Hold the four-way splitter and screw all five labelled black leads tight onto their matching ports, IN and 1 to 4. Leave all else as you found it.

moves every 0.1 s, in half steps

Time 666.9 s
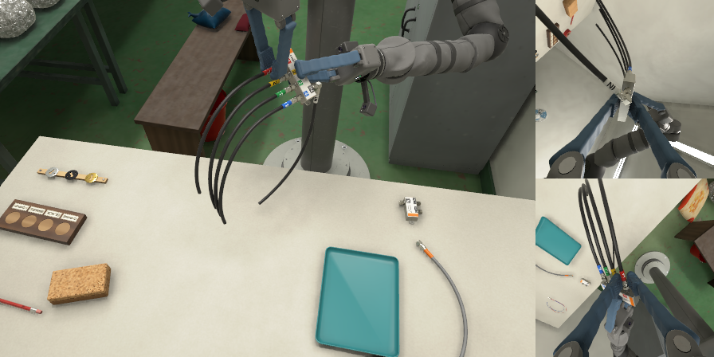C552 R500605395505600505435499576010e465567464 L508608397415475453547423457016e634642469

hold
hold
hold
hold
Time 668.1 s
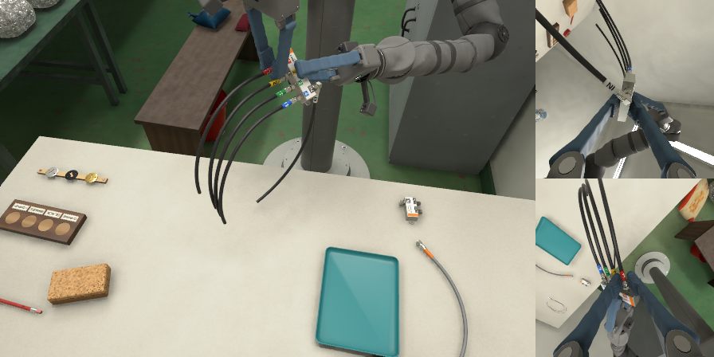C552 R500605395505600505435499576010e465567464 L508608397416475453547423457016e634642469

hold
R499502502500500500511
hold
hold
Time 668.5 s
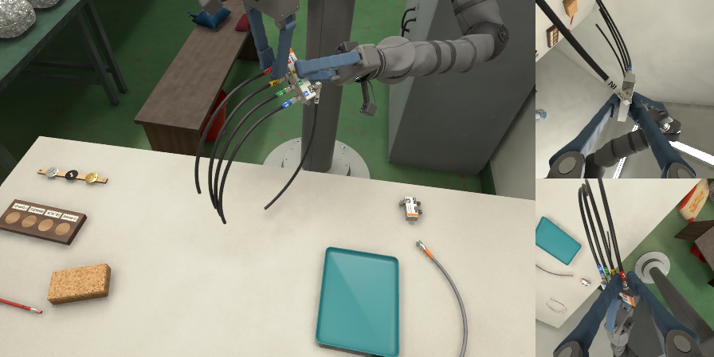C552 R500605395505600505435499576010e465567464 L508608397415475453547423457016e634642469

hold
hold
hold
hold
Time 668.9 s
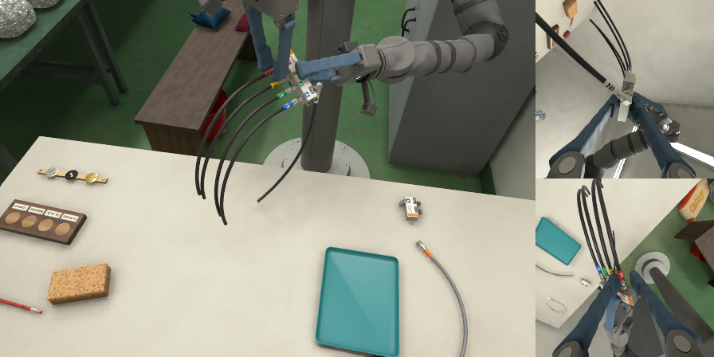C552 R499605395505600505435499576020e464567464 L509608396416475452547423457016e634642469

hold
hold
L497496501
hold
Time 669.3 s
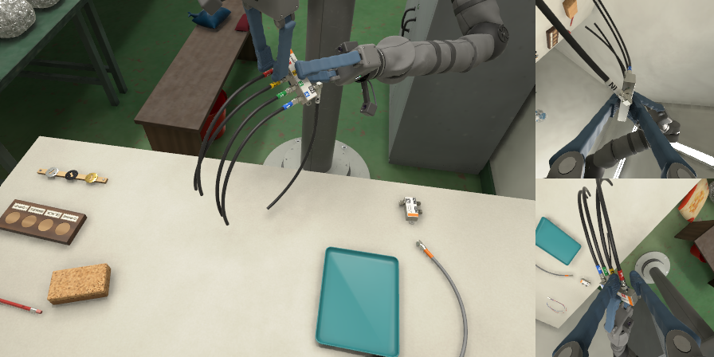C552 R499605395505600505435499576020e464567464 L509608396416475452547423457016e634642469

R503502499501500498500 L496496503505502507500
R503502499505500494500 L494500508539508529500e480526517
R502504501510500489500 L489504512578512558500
R502504501510500489500 L484506519607514585500
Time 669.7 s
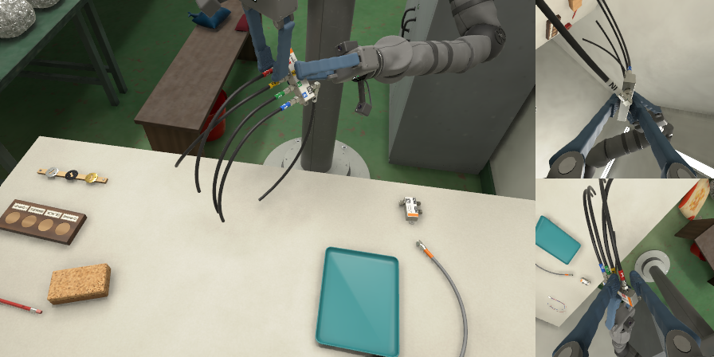C552 R500605395507600507435499576021e465567464 L508608397417474450553435446016e632644471

R502502501506500492500 L482506522621512601500
R500500500 L482506522626510608500
L485502521629508612500
L485494519629506612500
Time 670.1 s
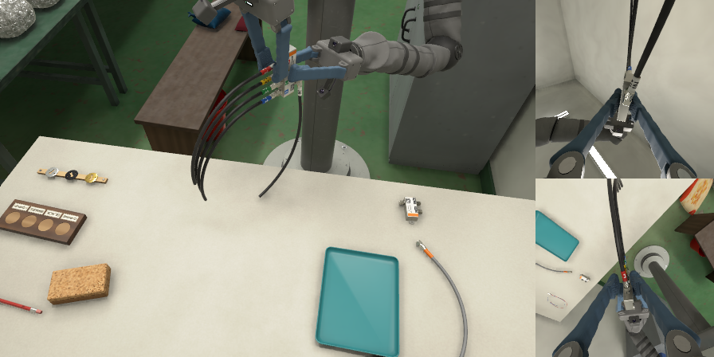C552 R500606395510599510435499576021e466567463 L505608400429469436563513424016e613661487

L488490519623506606500e300554642
L491492513592504579500
L495496509
hold
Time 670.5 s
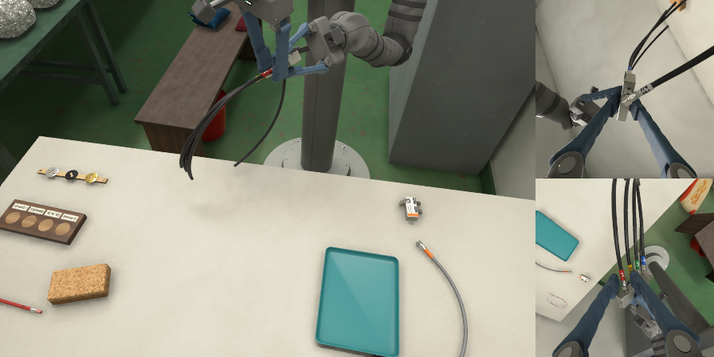C552 R499605395510599510435499576021e467567463 L503607403440479423541575448016e588668505

hold
L499496502503500504500
hold
hold
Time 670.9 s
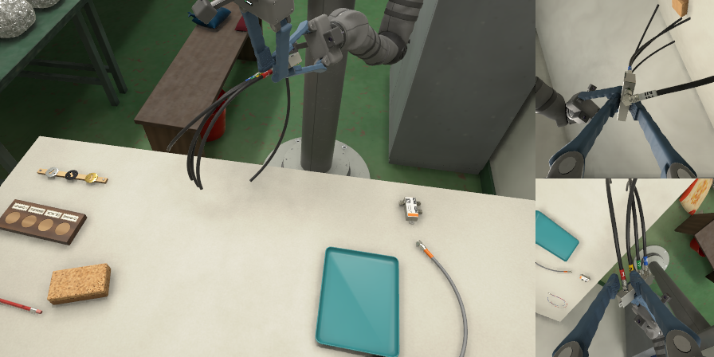C552 R500605395510599510435499576021e467567463 L503607403441480422539578451016e586668506

hold
hold
hold
hold
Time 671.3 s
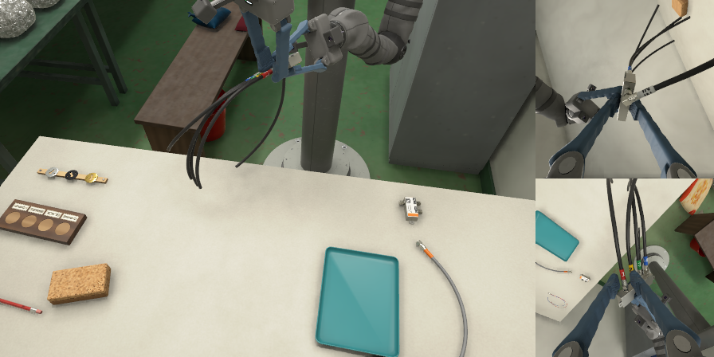C552 R500605395510599510435499576021e467566463 L503607403441480422539578451016e586668506

R500502500500500500486
hold
hold
hold
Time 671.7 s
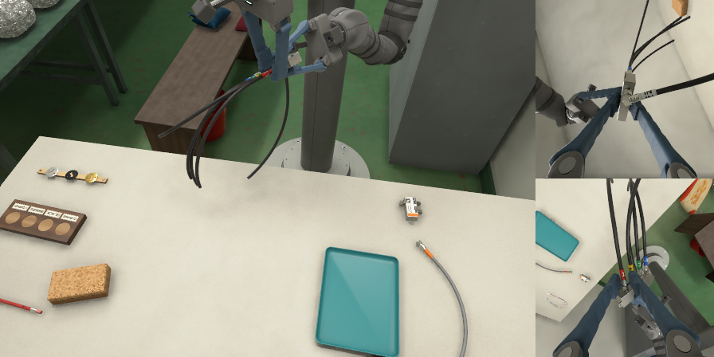C552 R500605395510599510435499576011e467566463 L503607403441480422539578451016e586668506

hold
hold
R500502500
hold
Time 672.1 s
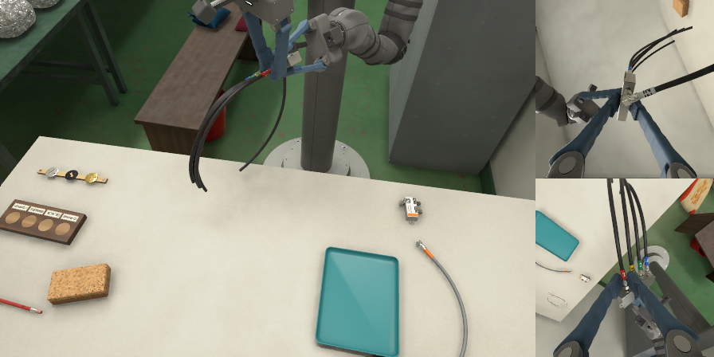C552 R500606395510599510435499576010e467567463 L503607403441480422538578450016e586668506

L501500498493500496500
L504504493462498469500
L508508488424496438500
L514510482393494411500
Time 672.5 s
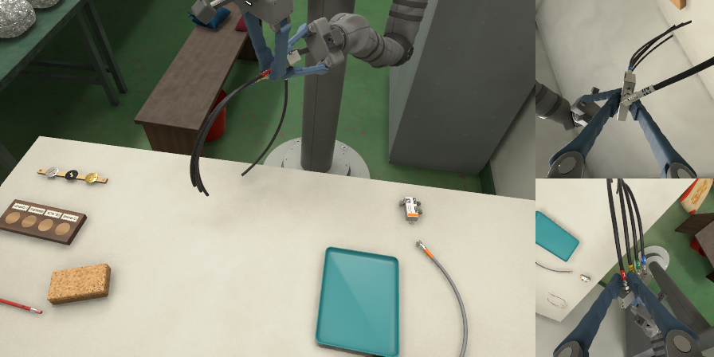C552 R499606395510599509435499576010e467567463 L503608402439475425547565440016e593668502

L517508480380494397500
L520502479374492392500
L521498477372492391500
L520490479370492390500
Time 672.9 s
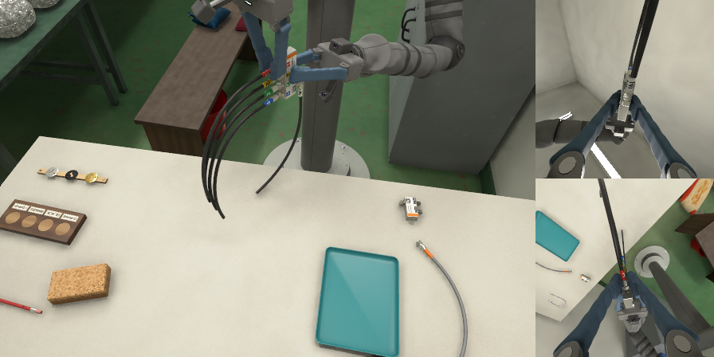C552 R499605395510599509435499576010e466567463 L506609399425469442564487424016e621657481

L519486481375492397500
L515488485409494424500
L510492489444496455500
hold
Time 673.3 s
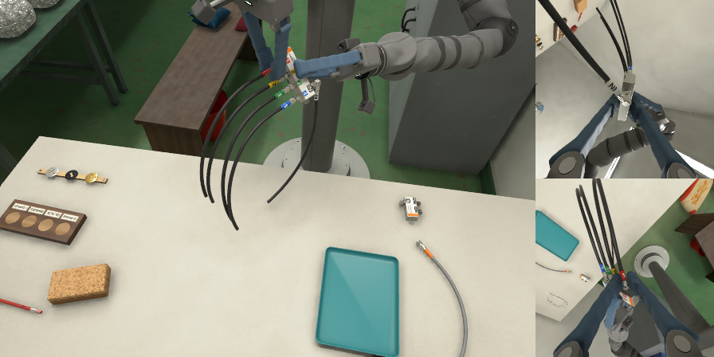C552 R500606395510599510435499576010e467567463 L508607397414479454544425451016e637636465

R502502501
hold
hold
hold
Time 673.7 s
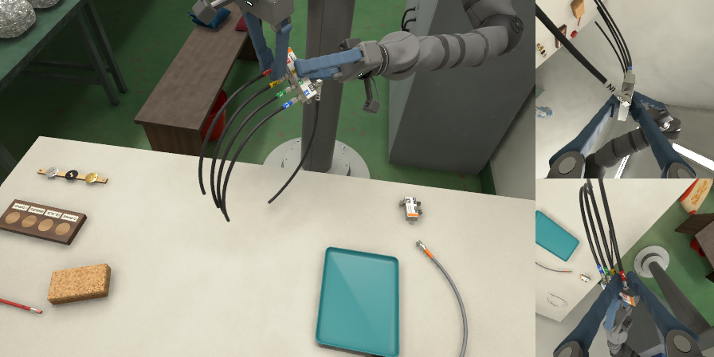C552 R500606395510599510435499576010e467567463 L508607397413479455542422454016e638635465

hold
hold
hold
hold
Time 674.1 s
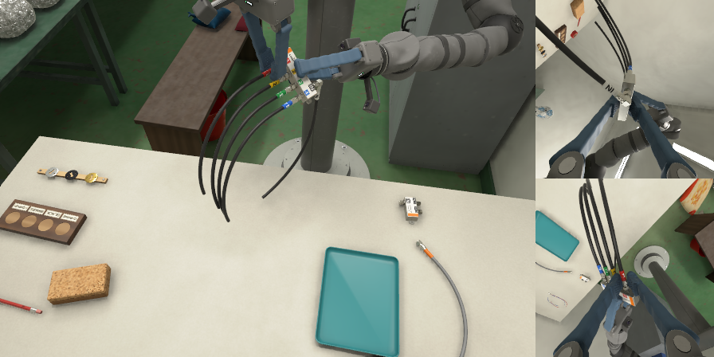C552 R500606395510599510435499576010e467567463 L508607397413479455542422454016e638635465

R500500500500500500511
hold
hold
R502502501
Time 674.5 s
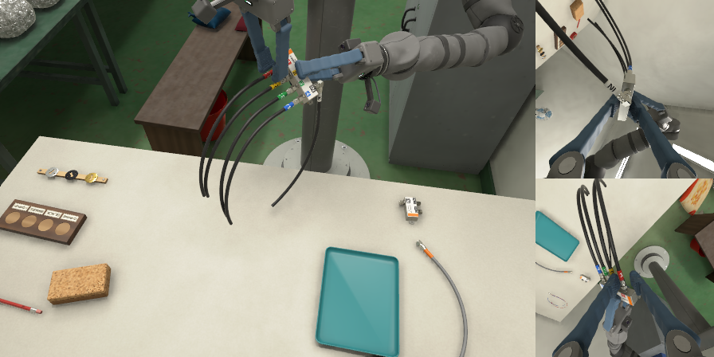C552 R500605395510599509435499576021e467567463 L509608396414480454543422454016e638635465

hold
hold
hold
hold
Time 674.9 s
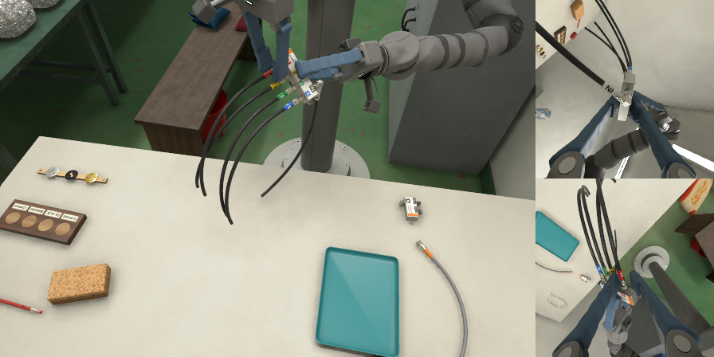C552 R500605395510599509435499576020e466567463 L509608396414480454543422454016e638635465

hold
L498496504501500503500e498498499
L492498507524504528500
L488504514558510562500
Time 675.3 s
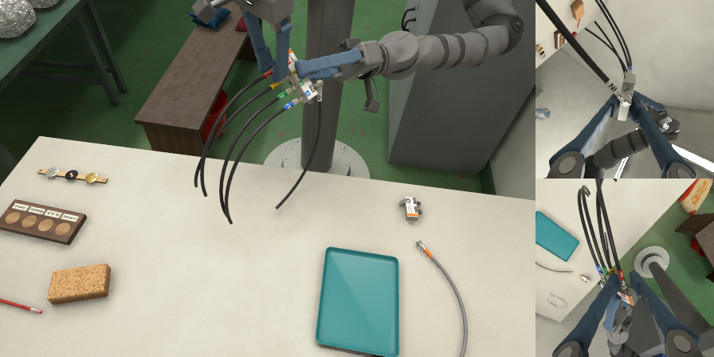C552 R500605395510599509435499576020e466567463 L509607396414479453544424452016e638635465

R500502500 L484508519590512592500
L485508519611510607500
L489508517623506611500
L488504519628504614500
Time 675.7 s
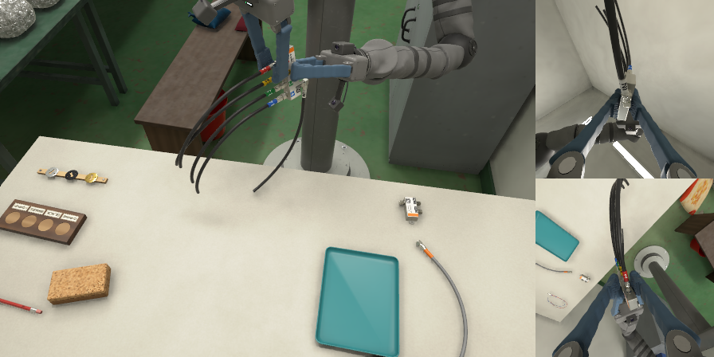C552 R500606395510599510435499576021e466567463 L506608400425466444563484424016e620657482

L486498518631504613500e310588654
L486492518629504612500e296556651
L490492515603504589500e330528619
L494494511567504557500e384510580
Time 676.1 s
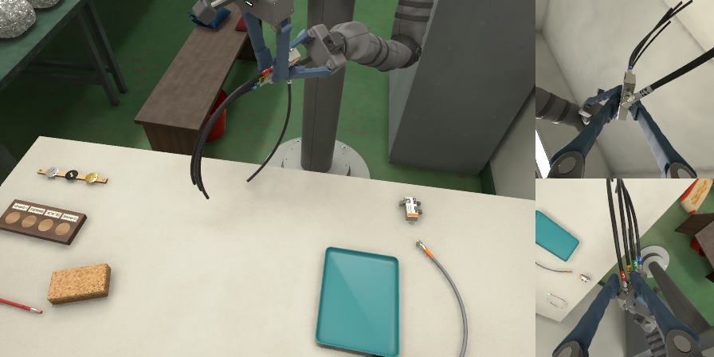C552 R500606395510599510435499576021e467567463 L504607402442473423548565441016e592668503

L496496507532502530500e440502541
Le478500516
hold
hold
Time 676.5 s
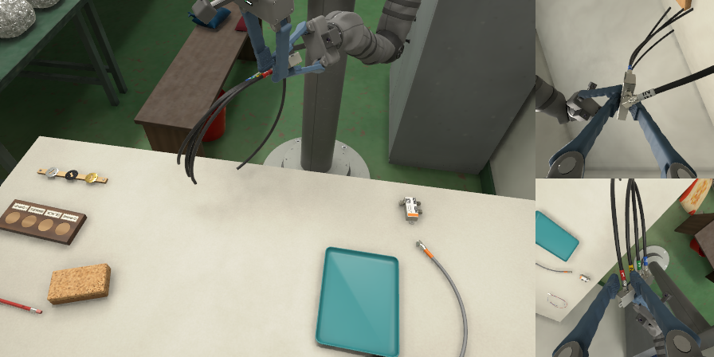C552 R499605395510599510435499576021e467566463 L503607403445477420539578451016e584669508

hold
hold
hold
hold
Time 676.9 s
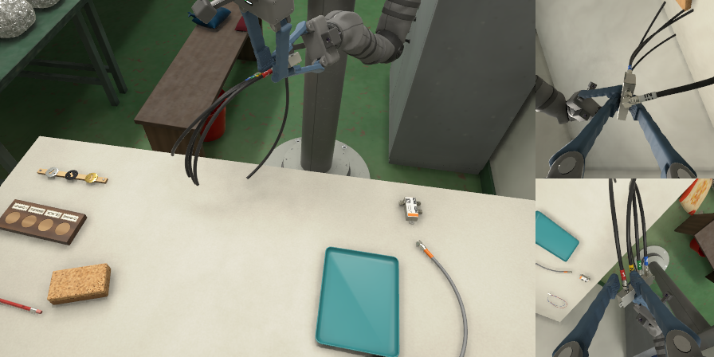C552 R499605395510599510435499576021e467566463 L503607403445477420539578451016e584669508

hold
R500502500500500500486
hold
hold
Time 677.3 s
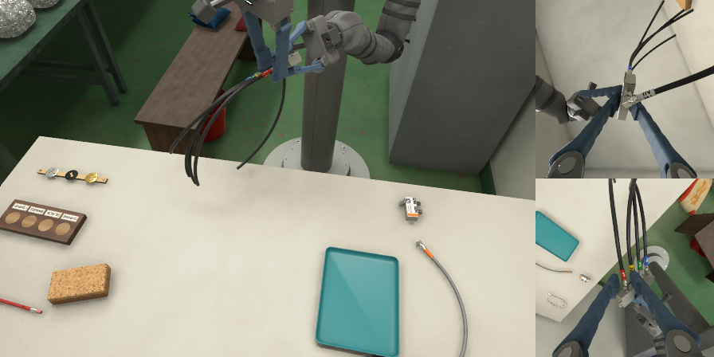C552 R499605395510599510435499576016e467566463 L503607403445477420539578451016e584669508

hold
hold
hold
R502502501500500500497
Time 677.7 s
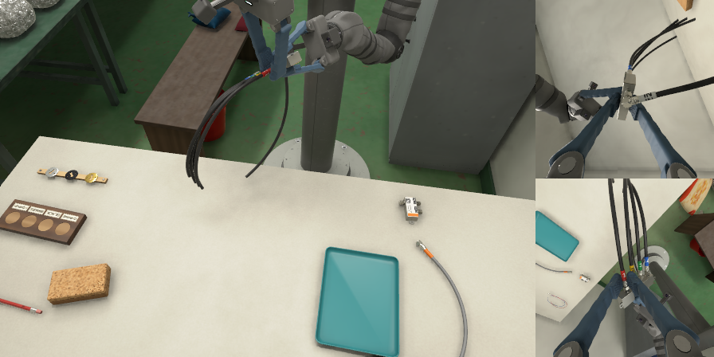C552 R500606395510599510435499576010e467567463 L503607403445476420538578450016e584669508

hold
L501500498493500496500
L504504493462498469500
L508508488425496436500
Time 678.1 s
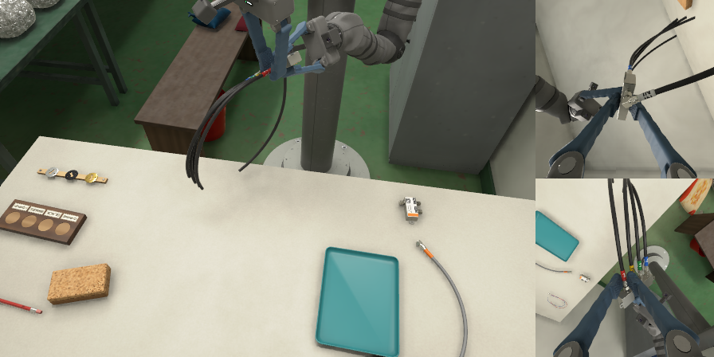C552 R500606395510599510435499576010e467567463 L503607403444475421541575447016e586669507

L514510482395494412500
L517508480380494397500
L518504478374492392500
L519498476372492391500
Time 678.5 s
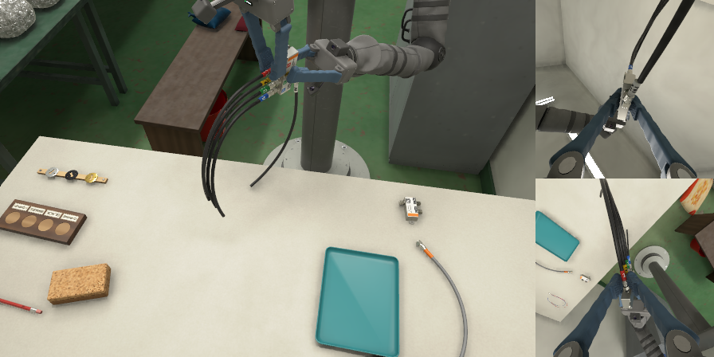C552 R499606395510599509435499576010e466567463 L505609400430464438564509423016e612663489

L518492478370490390500
L517488480376490395500
L515488485409492424500
L510492489444496455500
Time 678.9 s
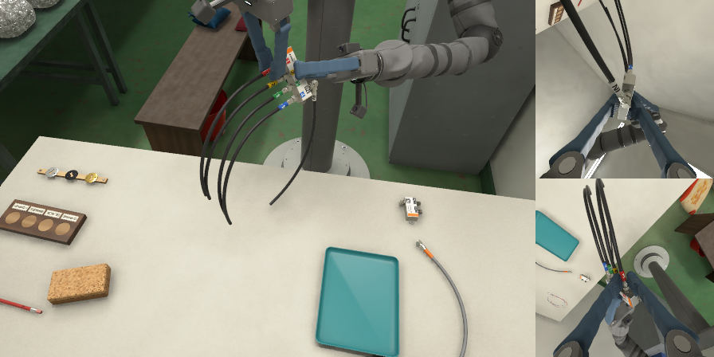C552 R499606395510599510435499576009e466567463 L508608398414474456549432446016e634642469

hold
hold
hold
hold
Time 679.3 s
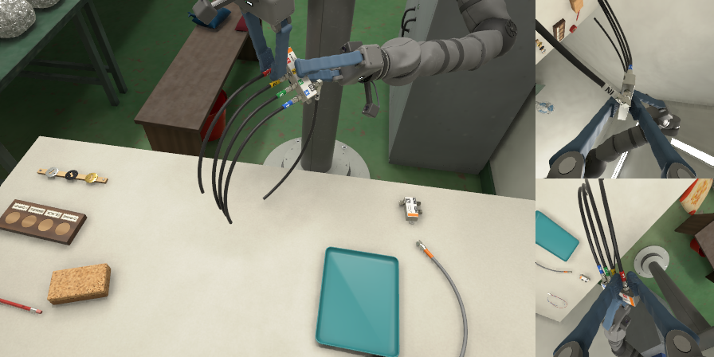C552 R500606395510599510435499576009e467567463 L508607397412476459543422454016e636638467

hold
hold
hold
R500500500500500500511
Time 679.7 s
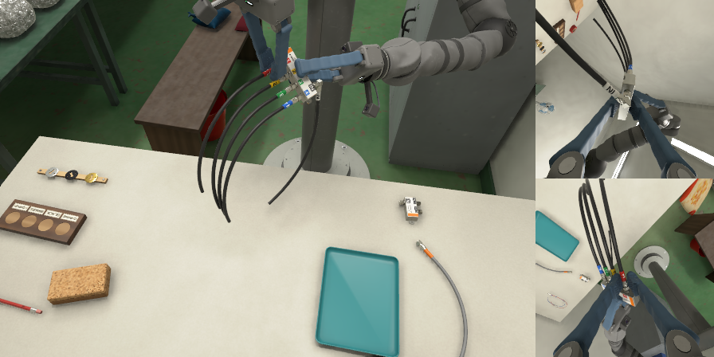C552 R500606395510599510435499576009e467567463 L508607397412476459543422454016e636638467

hold
hold
hold
hold
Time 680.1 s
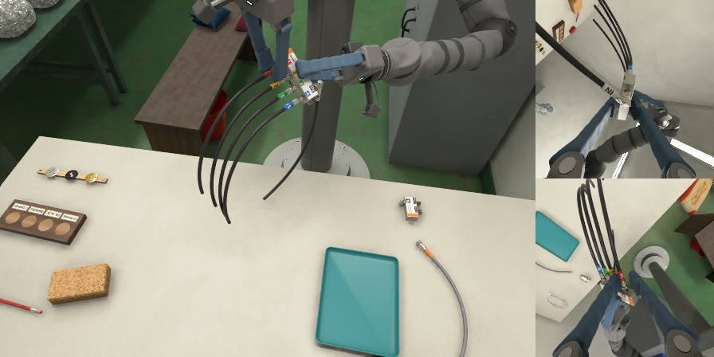C552 R500605395510599509435499576020e467567463 L509608396412476458543422454016e636638467

hold
hold
hold
L496498503507500508500
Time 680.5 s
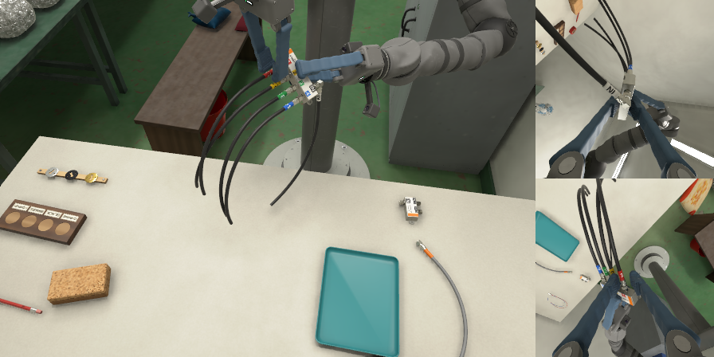C552 R500605395510599509435499576020e467567463 L509608397412477458543422454016e636638467

L491502509540502536500
L486506513577504569500
L481508519605506593500
L483508520621506605500
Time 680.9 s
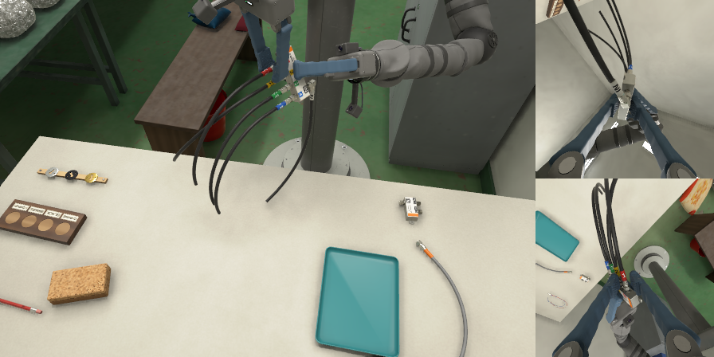C552 R500606395510599510435499576021e467567463 L507608398418469451558452434016e628649474

L485506519627506611500
L485502519629506612500e324600650
L486494518631506613500e307572652
L489490517621504605500e306542641
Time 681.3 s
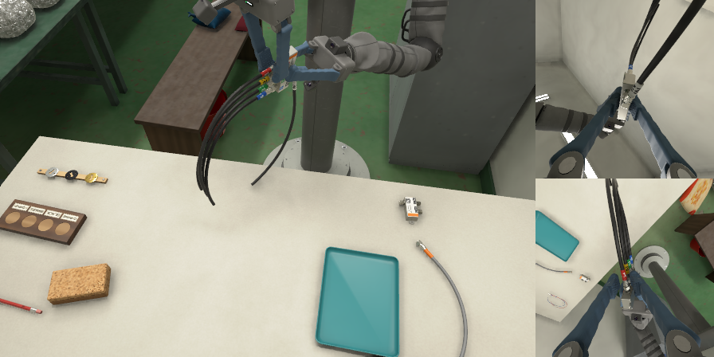C552 R500606395510599510435499576021e467567463 L504608401436467431559536428016e603666495

L493492514590504578500e348520606
Le405506566
hold
hold
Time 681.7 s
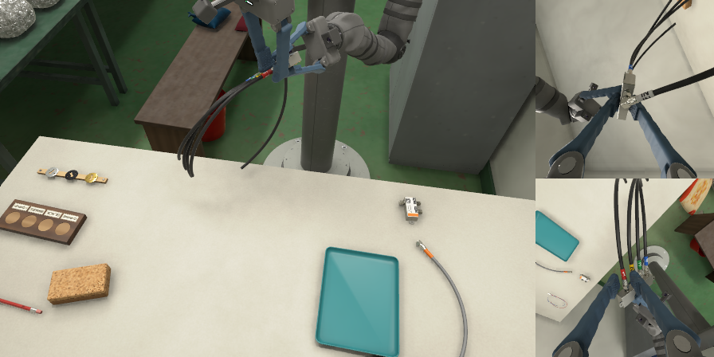C552 R500606395510599510435499576021e467567463 L503607403444476421539577449016e585669508

hold
hold
hold
hold
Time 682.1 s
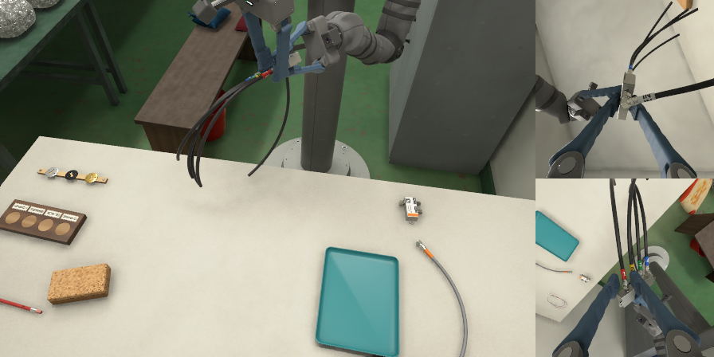C552 R500606395510599510435499576021e467567463 L503607403444476420538578450016e584669508

hold
R500502500500500500487
hold
hold
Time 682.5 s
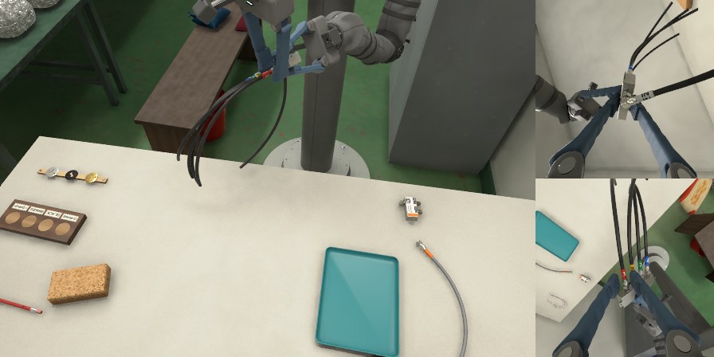C552 R500606395510599510435499576021e467567463 L503607403444476420538578450016e584669508

hold
R500500500
hold
hold
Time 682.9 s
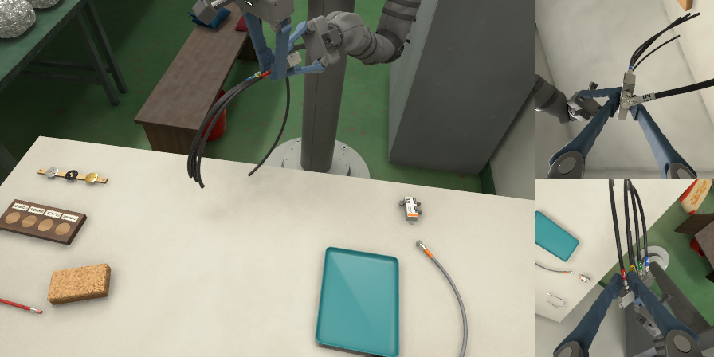C552 R500606395510599510435499576010e467567463 L503607403444476420538578450016e584669509

R500500500500500500497
L500498500498500499500
L501502494470498475500
L505510487435496444500
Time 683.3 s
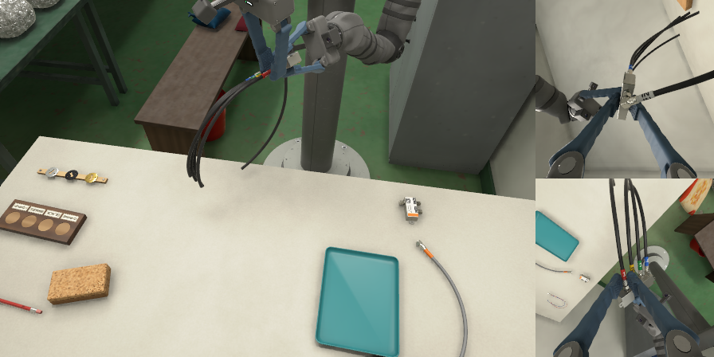C552 R499606395510599510435499576010e467567463 L503607403444476421540576448016e585669508

R502502501 L510512480400494415500
L516512477383492399500
L517506475375492393500
L520500474373490389500
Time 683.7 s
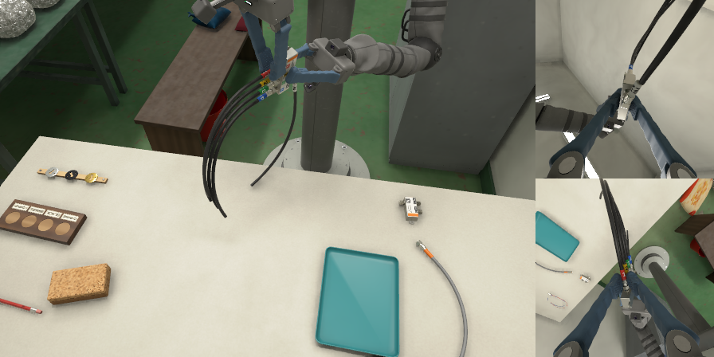C552 R499605395510599509435499576010e466567463 L505609400431464437563514424016e610664490

L520494474373490389500
R504502502 L519488476374490392500
L516488481400492415500
L512492486
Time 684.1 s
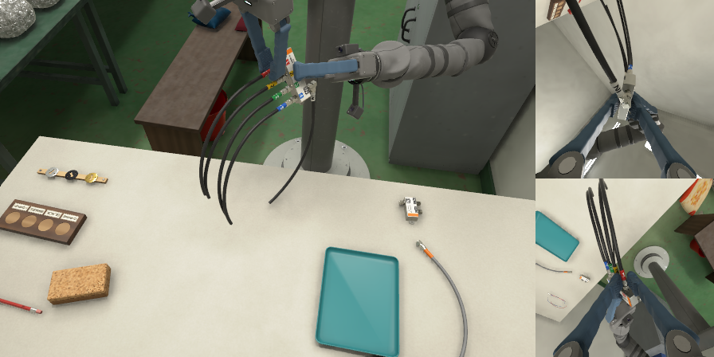C552 R499606395510599510435499576010e467567463 L507608397415473455551435443016e632643470

L506496492470496475500
hold
L501498494
hold
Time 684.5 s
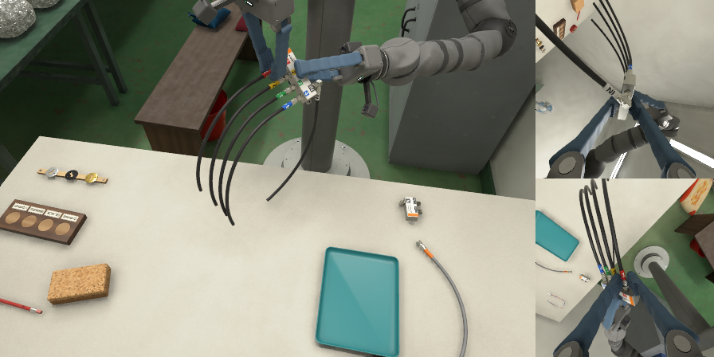C552 R500606395510599510435499576010e467567463 L508608397412476458543423453016e636638467

hold
hold
hold
hold
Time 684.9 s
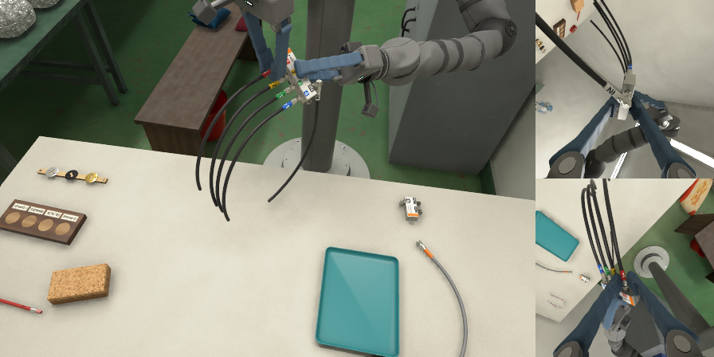C552 R500606395510599510435499576010e467567463 L508608397412476458543423453016e636638466

hold
hold
hold
hold
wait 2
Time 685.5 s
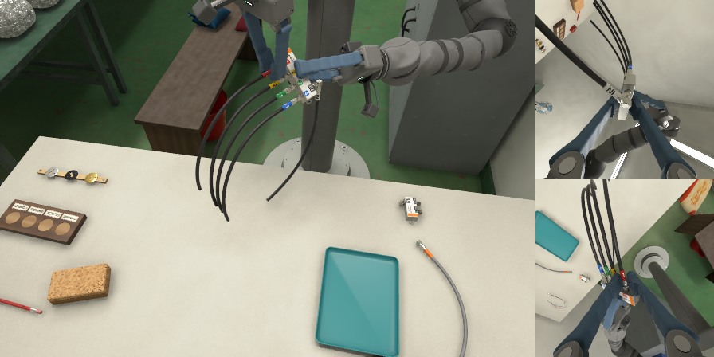C552 R500606395510599510435499576010e467567463 L508608397412476458543423453016e636638466

hold
hold
R502500501500500500511
hold
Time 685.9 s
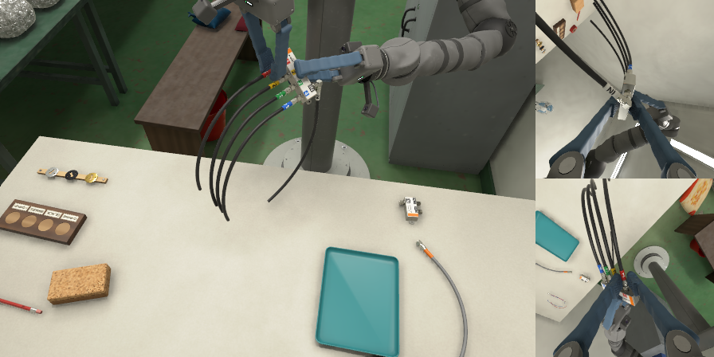C552 R500606395510599510435499576010e467567463 L508608397412476458543423453016e636638466

hold
hold
hold
hold
